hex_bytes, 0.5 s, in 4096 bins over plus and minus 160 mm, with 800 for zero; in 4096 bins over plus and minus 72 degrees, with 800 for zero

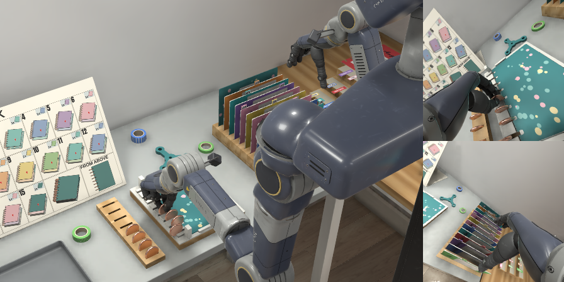R 267 922 1446, 0 100 0, -59 0 81, 96, tips 15 -12 123, 21 106 124, 4 106 125, -13 107 122, -28 104 102. L -80 1195 1245, 0 100 0, 59 0 -81, 0, tips 15 -39 124, 23 -54 126, 6 -54 126, -10 -43 56, -22 -42 51. Base. Camera 2049, 2 62 78, 100 -3 0

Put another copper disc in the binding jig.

8008008008008008000008008008008008008008008008008008008008008008007FB7EB782800800800EE17E390985D81975882D80275383E800800800800800800800800800
